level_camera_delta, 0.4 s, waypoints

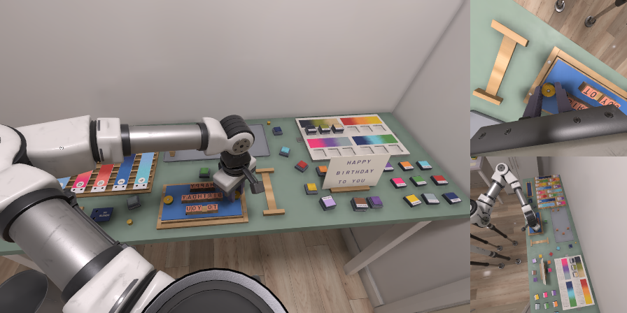R 1 530 337, 1 100 0, -67 0 -75, 25. Base. Head -13 48. Camera 569, 0 74 67, 100 0 0

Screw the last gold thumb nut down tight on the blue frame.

R500500500501608500488 B500500501 E499498
